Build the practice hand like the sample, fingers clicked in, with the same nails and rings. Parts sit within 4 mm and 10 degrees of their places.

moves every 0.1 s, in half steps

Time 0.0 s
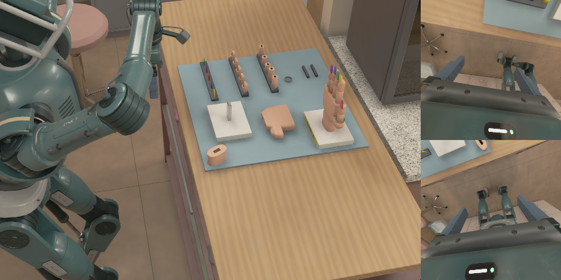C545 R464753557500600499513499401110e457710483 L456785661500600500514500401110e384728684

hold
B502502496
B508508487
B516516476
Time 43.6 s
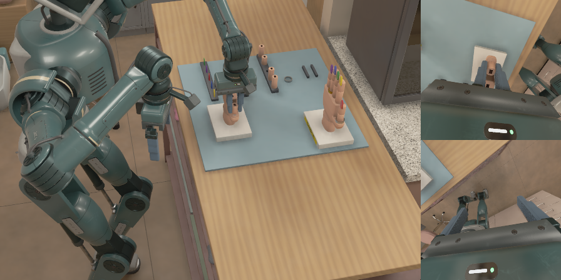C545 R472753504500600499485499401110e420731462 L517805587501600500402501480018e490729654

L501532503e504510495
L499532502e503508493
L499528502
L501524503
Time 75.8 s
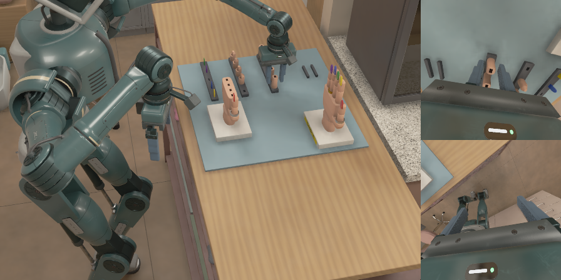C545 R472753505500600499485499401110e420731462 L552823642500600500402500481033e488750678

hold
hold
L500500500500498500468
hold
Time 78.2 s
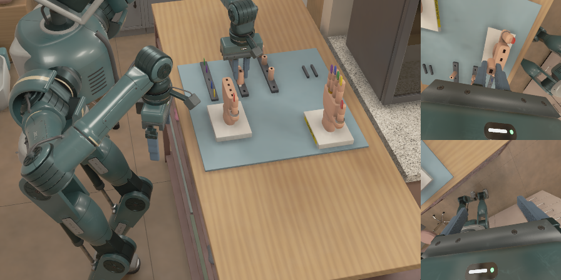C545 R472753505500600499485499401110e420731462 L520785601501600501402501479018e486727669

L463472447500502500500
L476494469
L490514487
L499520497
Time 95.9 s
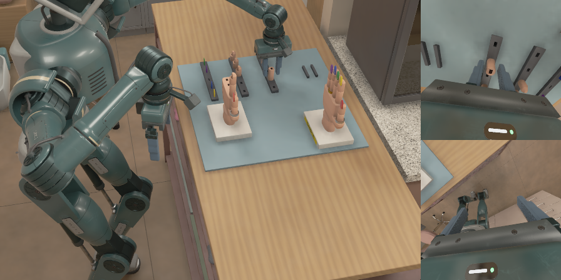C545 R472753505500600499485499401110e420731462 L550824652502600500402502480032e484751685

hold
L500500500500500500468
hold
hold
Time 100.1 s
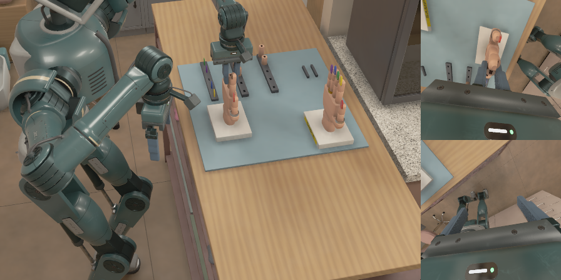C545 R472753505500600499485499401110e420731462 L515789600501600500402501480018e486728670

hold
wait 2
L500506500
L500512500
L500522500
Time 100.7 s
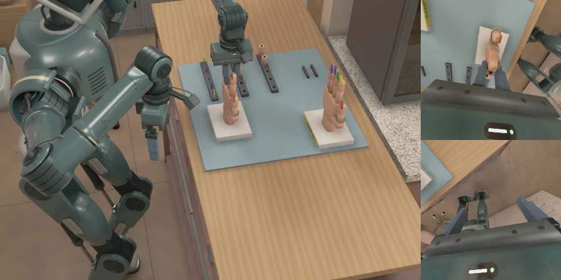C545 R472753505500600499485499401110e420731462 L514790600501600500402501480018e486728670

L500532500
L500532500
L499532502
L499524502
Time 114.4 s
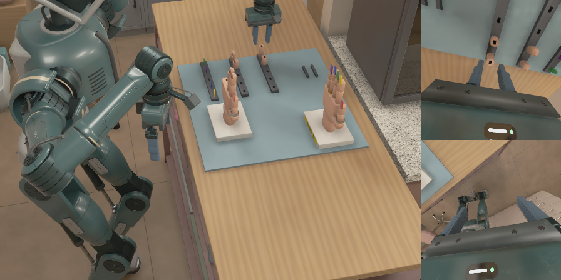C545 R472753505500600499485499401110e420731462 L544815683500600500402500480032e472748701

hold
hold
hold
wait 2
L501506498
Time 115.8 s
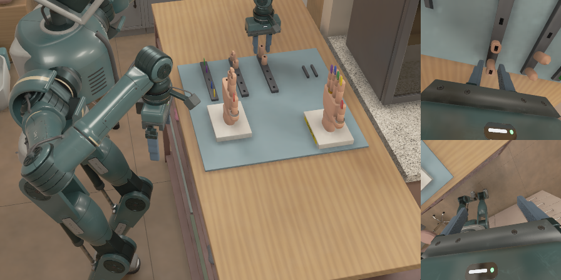C545 R472753505500600499485499401110e420731462 L545824683501600499402501480032e473751701

L500500500500500500468
hold
hold
hold
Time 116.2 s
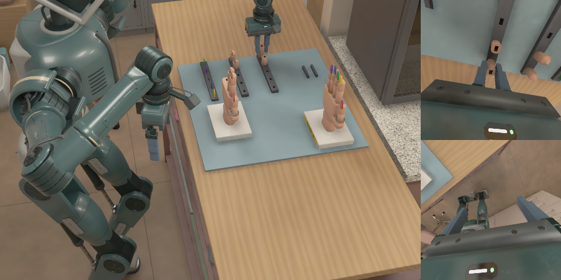C545 R472753505500600499485499401110e420731462 L545824683501600499402501480018e473751701

L499498502
L499494502
L500486500
L499472497
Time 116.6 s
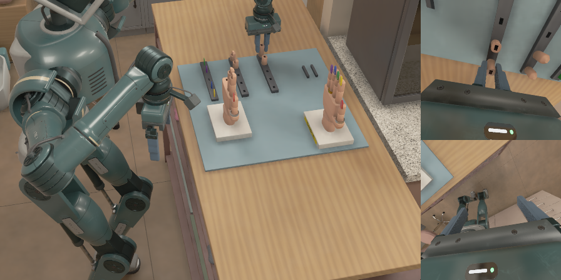C545 R472753505500600499485499401110e420731462 L545823683501600499402501480018e472751701

L497456492
L489444472e495470502
L482440452
L474442430
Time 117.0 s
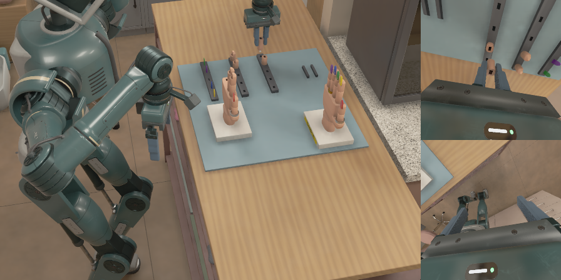C545 R472753505500600499485499401110e420731462 L542811677502600500402502480018e471746702

L470446417
L468448408
L466452407
L461456407e512472481
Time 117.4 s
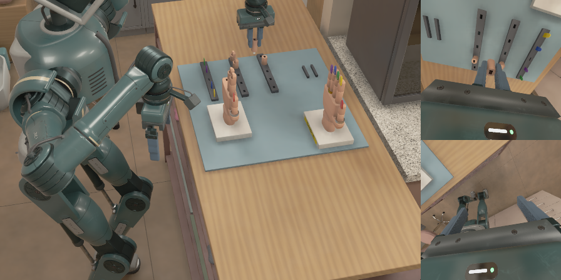C545 R472753505500600499485499401110e420731462 L535800659502600500402502480018e471741700

L459458407e514466475
L459460407499500502500
L460462405
L461464403
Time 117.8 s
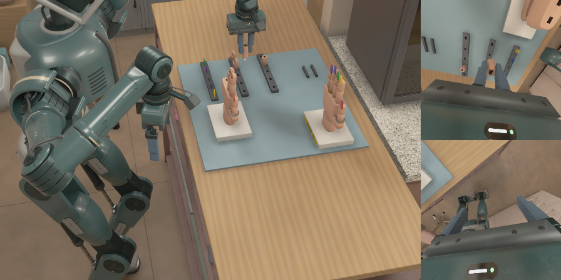C545 R472753505500600499485499401110e420731462 L526792638501600500402501480018e475735694

L461466403e525472454
L462468401e526468446
L463470402500500500500e525470441
L466476411e522476444
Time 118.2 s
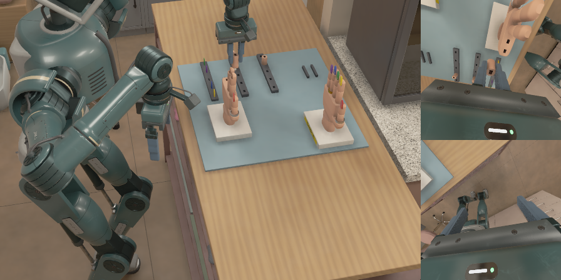C545 R472753505500600499485499401110e420731462 L517785617501600501402501480018e480728683

L473482427e517482451
L482498454e511490468
L492514477
L498520493
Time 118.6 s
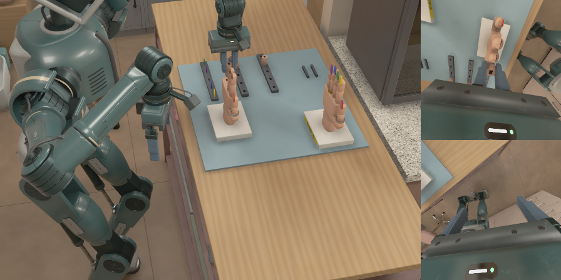C545 R472753504500600499485499401110e420731462 L513784606501600501402501480018e483726675

L500516500
L499508502
hold
L502502501
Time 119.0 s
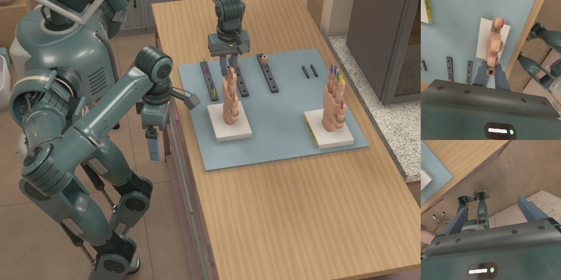C545 R472753505500600499485499401110e420731462 L513786606501600500402501480018e483727676

hold
hold
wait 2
L501500498
L501502498
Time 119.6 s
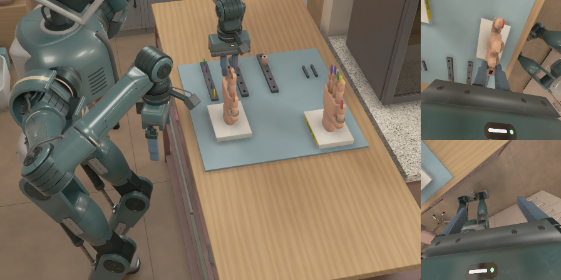C545 R472753505500600499485499401110e420731462 L513786606501600500402501480018e484727675

L501508498
L500512500
L500512500
L500512500
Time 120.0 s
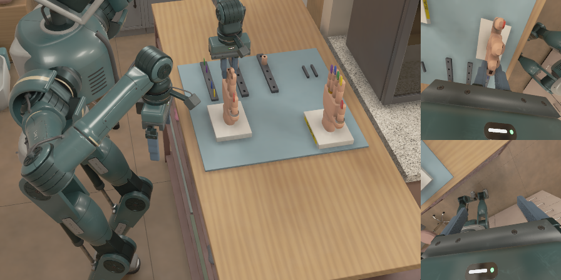C545 R472753505500600499485499401110e420731462 L513789606501600500402501480018e484728675

L500508500
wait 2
L500506500
L500512500
L500522500
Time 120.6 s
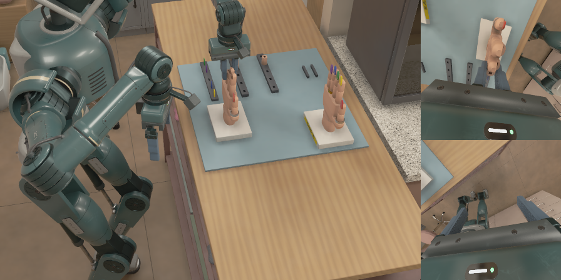C545 R472753505500600499485499401110e420731462 L513790606501600500402501480018e484729675

L500530500
L500532500
L499530502
L499524502
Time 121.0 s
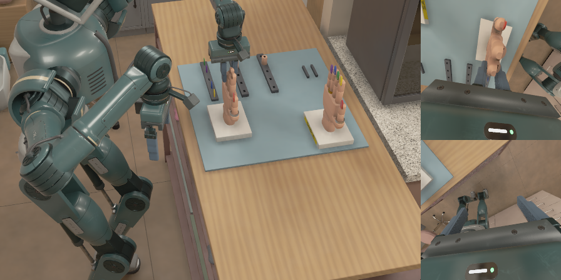C545 R471753505500600499485499401110e420731462 L513791606502600500402502480018e485730675

L500518500
L500508500
L499498502
L499492502
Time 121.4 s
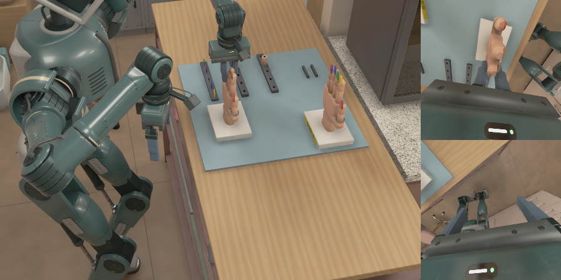C545 R472754504500600499485499401110e420731462 L513791606501600500402501480018e485730676

L500488500
hold
hold
hold
hold
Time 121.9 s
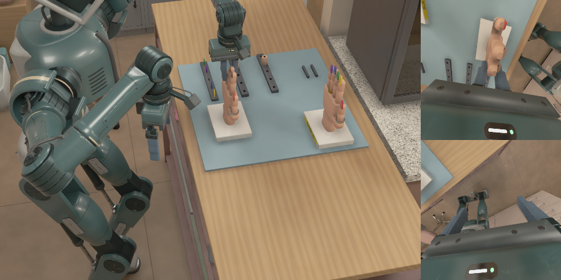C545 R472753505500600499485499401110e420731462 L513790606501600500402501480018e485729675

hold
L499500502
L499504502
L499506502
L500506500500500500514
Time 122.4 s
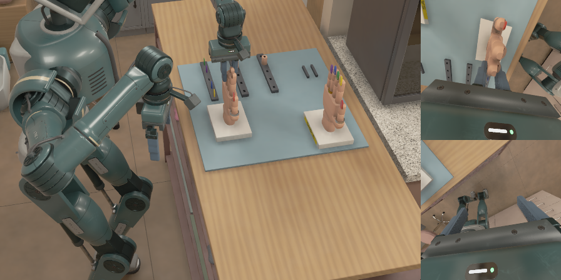C545 R472753504500600499485499401110e420731462 L513791606501600500402501480018e485730676

L500504500
hold
hold
hold
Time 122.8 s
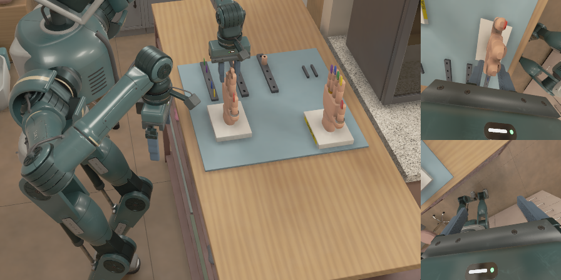C545 R472753505500600499485499401110e420731462 L513792606501600500402501480032e485730676

L500494500
L500486500e496488499
L499470502e492478499
L499458508e490480505
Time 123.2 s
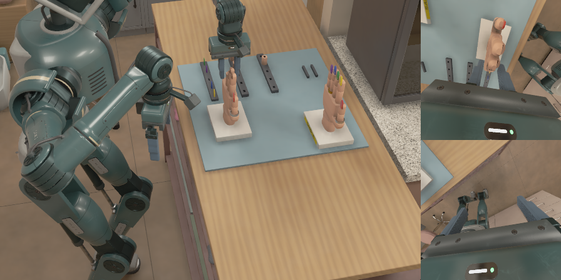C545 R472753504500600499485499401110e420731462 L513787606501600500402501480032e484728676

L502458529
L507472552
L510498577
L511522592
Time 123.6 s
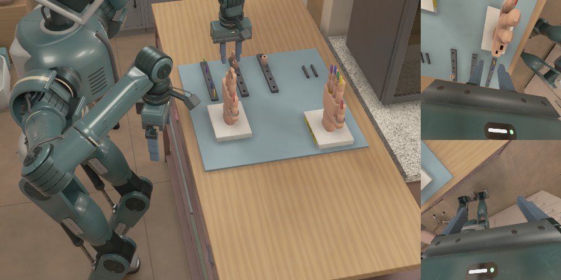C545 R472753504500600499485499401110e420731462 L515783619501600500402501480032e480728684

L511538599502500501500e465526568
L511546597e465530561
L512550595e464536559
L512556595e464536553
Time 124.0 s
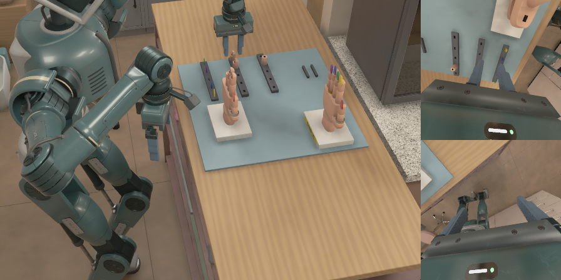C545 R472753504500600499485499401110e420731462 L518793640501600500402501480032e472735698

L512558591e465534546
L513560587e468536539
L513562587e467532534
L510560584
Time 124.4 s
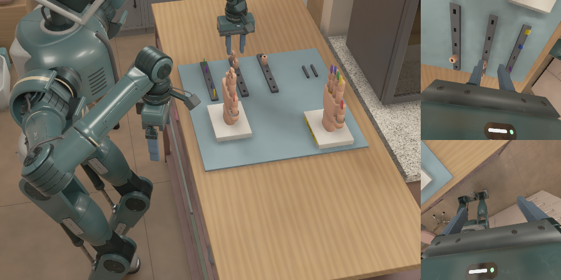C545 R472754504500600499485499401110e420731462 L520806659501600500402501480032e464742707

L507552569
L505546553
L503540529
L503538510
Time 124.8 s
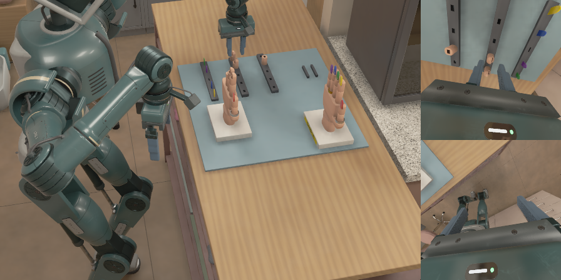C545 R472753505500600499485499401110e420731462 L521816668501600500402501480032e460747711

L502528501
L500518500
hold
hold
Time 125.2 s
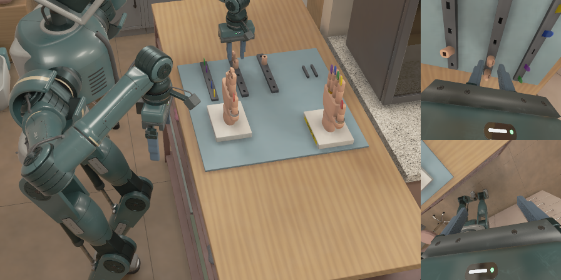C545 R472753505500600499485499401110e420731462 L521820668501600500402501480032e461748710

hold
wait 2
L500506500
L500514500
L500526500
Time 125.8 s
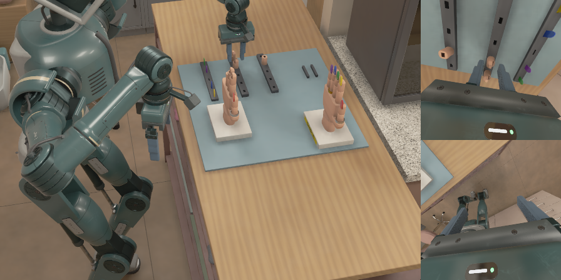C545 R472753505500600499485499401110e420731462 L521822668501600500402501480032e461749710

L501536498502502501500
L501532498
L500518500500500500500
L499508502
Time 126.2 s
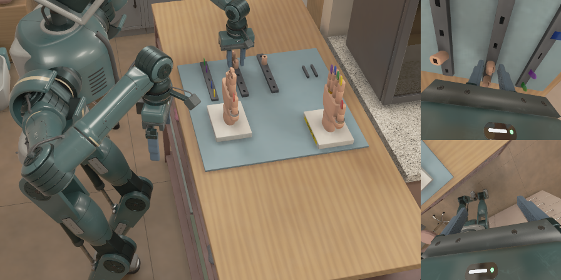C545 R472753504500600499485499401110e420731462 L521827668500600500402501481032e462750709

hold
L500500500
L501498498500500500468
hold
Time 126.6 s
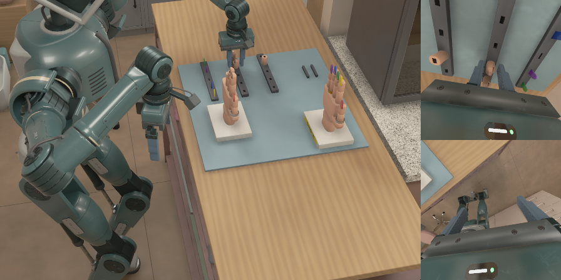C545 R472753505500600499485499401110e420731462 L522827668501600500402501481026e462750710

L500500500
Le503492497
hold
hold
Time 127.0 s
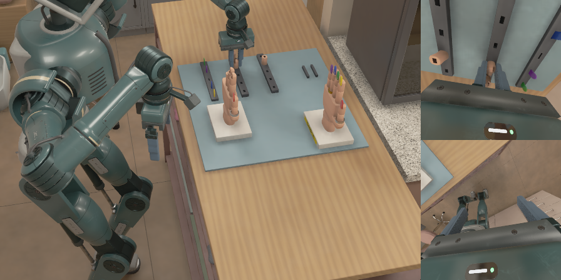C545 R472753504500600499485499401110e420731462 L521827668500600500402501481018e463749709

L500500500
L500494500
L500486500
L501476498
L501466492
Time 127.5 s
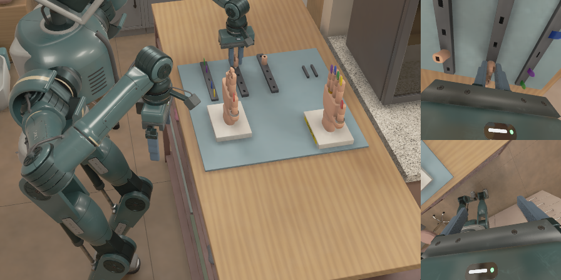C545 R472753505500600499485499401110e420731462 L522824668501600500402501481018e462749710

L498456473
L493448452
L493438431
L491434419499500502500
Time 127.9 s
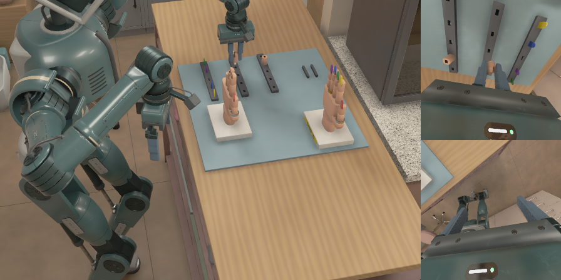C545 R472753505500600499485499401110e420731462 L520813659501600501402501481018e464745707

L491430413e534462464
L491430413e533458459
L487430413e532460457
L485430412e531462454
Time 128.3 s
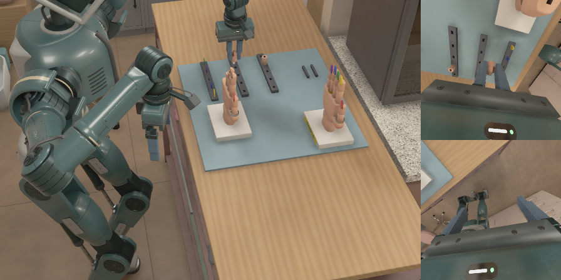C545 R472753504500600499485499401110e420731462 L518798640500600501402500480018e472737699

L488430411e531460448
L490432412e529460443
L490432412e527460437
L490432412e523460436
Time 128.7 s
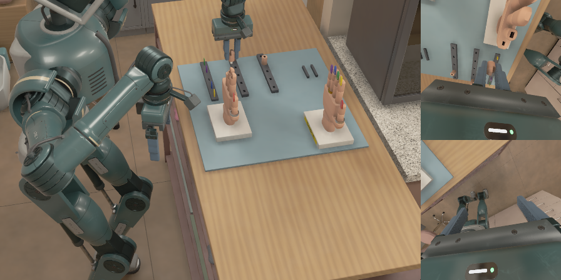C545 R472754504500600499485499401110e420731462 L515783621500600501402500480018e478728686

L489440418
L491454430
L495480453
L499504476
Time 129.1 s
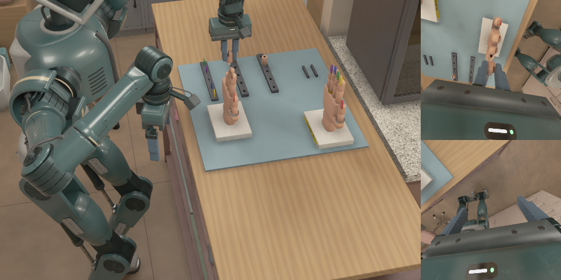C545 R472753504500600499485499401110e420731462 L513774607500600502402501480018e482723674

L500516494
L500516500
L500510500
hold
